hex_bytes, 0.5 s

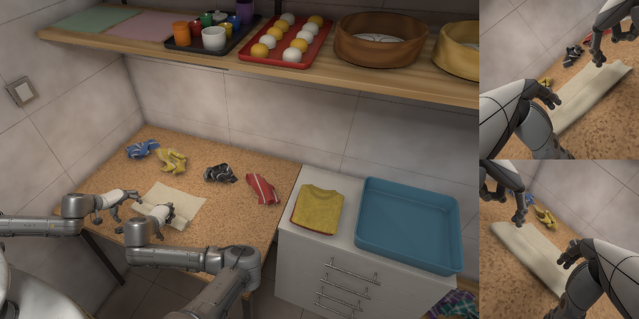R -337 939 633, 4 98 17, 22 -18 96, 89, tips 10 -1 134, 26 104 135, 7 103 135, -11 43 71. L -496 940 704, 10 98 15, -58 18 -80, 89, tips 10 1 134, 26 -104 136, 7 -104 135, -11 -43 72. Base. Camera 1806, -4 69 72, 100 5 0

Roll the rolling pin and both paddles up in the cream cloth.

85D78A81278D80E7D125880080080080080080080080080080080080085A87480585B80C81C243800800800800800800800800800800800800800800800
